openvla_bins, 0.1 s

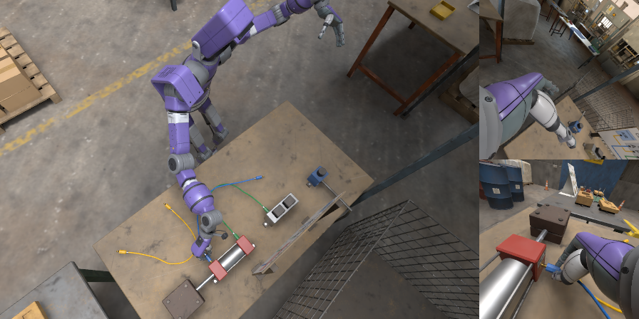R -149 438 1276, 18 63 75, -76 58 -30, 4, tips 15 33 125, 16 58 126, 6 46 62, -10 43 56. L 397 -519 1225, -11 99 6, -92 -8 -39, 96, tips 15 12 123, 21 -106 124, 4 -106 125, -13 -107 122. Base. Camera 1404, 6 -40 -92

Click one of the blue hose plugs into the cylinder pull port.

130 130 127 128 128 128 0 128 128 128 128 128 128 128 128 128 128 128 128 128 128 128 128 128 128 255 128 128 128 128 128 128 128 128 128 128 128 128 128 128 128
